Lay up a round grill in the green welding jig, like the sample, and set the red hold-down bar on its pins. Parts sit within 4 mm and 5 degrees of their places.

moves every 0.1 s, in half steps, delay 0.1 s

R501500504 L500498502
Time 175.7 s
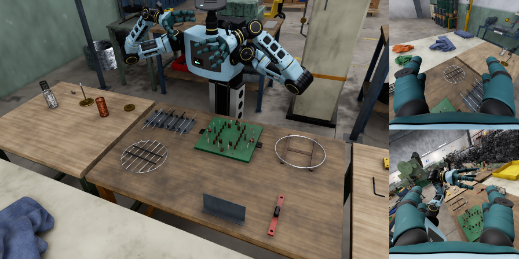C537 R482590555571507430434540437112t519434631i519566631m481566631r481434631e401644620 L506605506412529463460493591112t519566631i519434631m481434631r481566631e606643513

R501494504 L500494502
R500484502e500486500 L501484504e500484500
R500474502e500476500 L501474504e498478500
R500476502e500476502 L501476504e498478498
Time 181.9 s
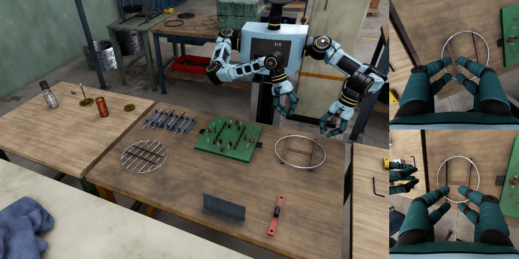C537 R592668489528589465416540537014t519484631i519515631m481515631r481485631e519647552 L626676462471596496427481566011t519514631i519487630m481487630r481513630e689649520

R500610510536526512500e576562511 L516588496520500479500
R495608515536524512500e568556518 L514582499518500481500
R491604525529520510500e552554521 L513572503513500485500r500501500
R490594529522516507500e532550524 L512562506508500490500
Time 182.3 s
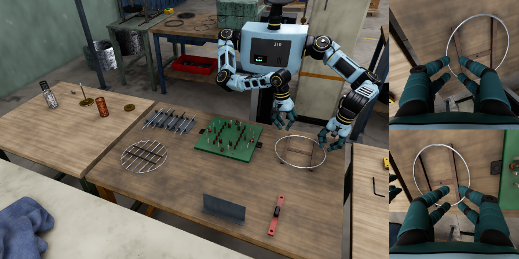C537 R592687491517597483421524557015t519484631i519515631m481515631r481485631e533659554 L629692461483598509425482563014t519515631i519485631m481485631r481515631e683653517

R490574527e513540522 L510546506
R490550521e502528516 L508534506
R495526513 L505518505
hold
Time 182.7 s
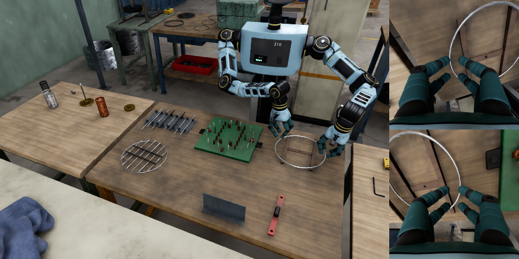C537 R590700495514598489424518563015t519484631i519515631m481515631r481485631e536667558 L631700461486598511424482563014t519515631i519485631m481485631r481516631e682655517

hold
R498498502
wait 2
L498498502
hold
R497498505 L497496503
L497496505
hold
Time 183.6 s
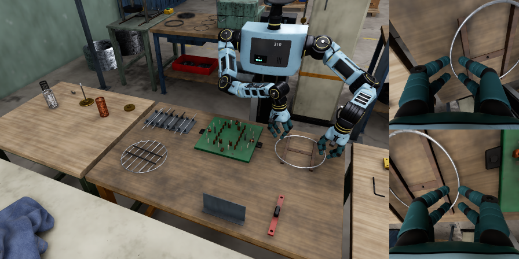C537 R590701495514598489424518562015t519484631i519515631m481515631r481485631e536668559 L631701461486598511424483563014t519515631i519485631m481485631r481516631e682655518

hold
hold
R498508502 L497508503
R498518500 L494518501
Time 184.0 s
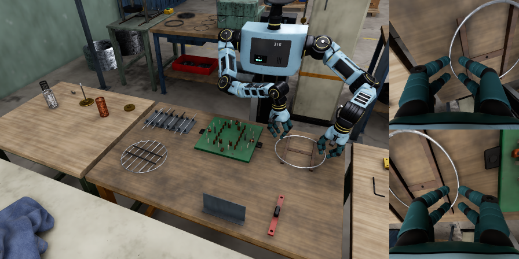C537 R590701495514598489424518562015t519484631i519515631m481515631r481485631e536668559 L631701462486598511424483563014t519515631i519485631m481485631r481516631e682655518

R496532499 L490532500502498500500
R496538499 L487538499
R496540499500502502500 L490540500
R496536501 L494536501
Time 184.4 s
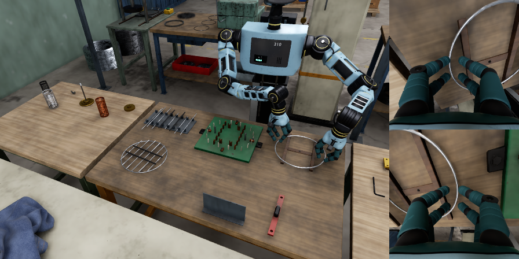C537 R589707495513599489424517563015t519484631i519515631m481515631r481485631e536670560 L629708461486598512424482562014t519515631i519485631m481485631r481516631e680657518

R498528502500500500500 L497530503
R498520502 L499522504
R498512502
hold
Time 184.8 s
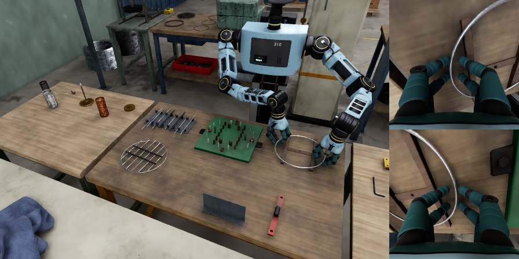C537 R589712494513599489424517563015t519484631i519515631m481515631r481485631e536671561 L629712461486598512424482562014t519515631i519485631m481485631r481516631e680659518

Li500499500
L498500502m500499500
hold
Rt500505500i500495500m500495500r500505500 Lt500495500i500504500m500504500r500495500
hold
Rt500505500i500495500m500495500r500505500 Lt500495500m500504500r500495500
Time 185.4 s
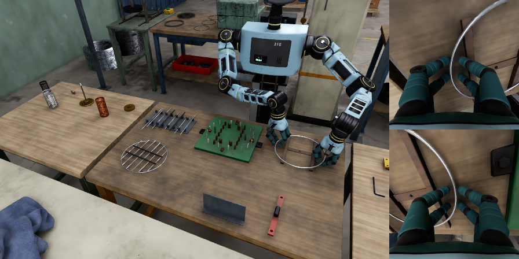C537 R589712494513599489424517563008t519488631i519513631m481512631r481488631e536671561 L629712461486598511424482562009t519512631i519487631m481487631r481513631e680659518

Rt500505500i500499500m500495500r500505500 Lt500495500i500499500m500499500r500495500
Rt500505500m500500499r500505500 Lt500495500m500499500r500495500
Rt500505500r500505500 Lt500495500i500499500r500495500
R500496502t500502499i500495498m500495498r500503499 Lt500499500i500501500m500501500r500499500
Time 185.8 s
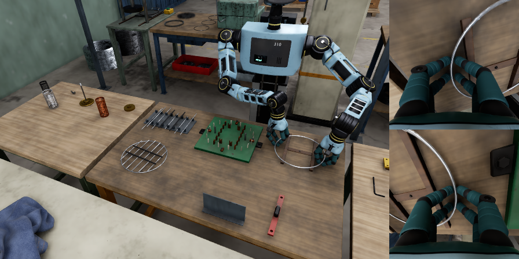C537 R589712495513599489424517563003t519493631i519512632m481511631r481492631e536671561 L629712461486598512424482562004t519507631i519487631m481487631r481508631e680659518

R500488502t500504497i500488496m500487496r500508496 L498488502t500497498i500506498m500506498r500495497
R498474502t500508495i500481492m500481492r500514492 L498476502t500493496i500513495m500513495r500489494
R499456504t500510494i500480490m500480490r500517490 L497454503t500489494i500519491m500520491r500484491
R495440507500502500500i500482491 L491440506500502500500m500518491
